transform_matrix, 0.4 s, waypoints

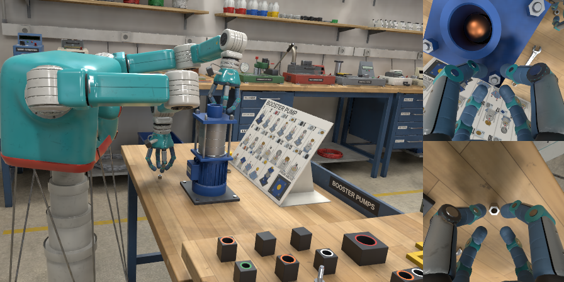R 293 69 42, 0 0 -100, -34 94 0, 28, tips 0 -21 123, 20 0 123, 0 21 123, -20 0 123. L 489 21 271, -9 -17 -98, -100 2 9, 26, tips 0 20 122, 19 0 123, 0 -19 123, -19 0 123. Base. Camera 387 -1174 498, 6 96 -27, 100 -4 7
right matrix: -0.942 -0.336 -0.001 0.293 -0.336 0.942 -0.002 0.069 0.001 -0.002 -1.000 0.042; gripper: 0.028; thumb: 0.000 -0.021 0.123; index: 0.020 0.000 0.123; middle: 0.000 0.021 0.123; ring: -0.020 0.000 0.123
left matrix: -0.002 -0.996 -0.091 0.489 -0.985 0.018 -0.171 0.021 0.171 0.089 -0.981 0.271; gripper: 0.026; thumb: 0.000 0.020 0.122; index: 0.019 0.000 0.123; middle: 0.000 -0.019 0.123; ring: -0.019 0.000 0.123
base: 0.000 0.000 0.000

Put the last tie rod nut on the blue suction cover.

right matrix: -0.960 -0.281 -0.003 0.293 -0.281 0.960 -0.002 0.069 0.004 -0.001 -1.000 0.014; gripper: 0.017; thumb: 0.000 -0.015 0.123; index: 0.016 0.000 0.123; middle: 0.000 0.016 0.123; ring: -0.015 0.000 0.123
left matrix: -0.001 -0.996 -0.090 0.489 -0.985 0.017 -0.170 0.021 0.171 0.089 -0.981 0.271; middle: 0.000 -0.020 0.123; ring: -0.019 0.000 0.122
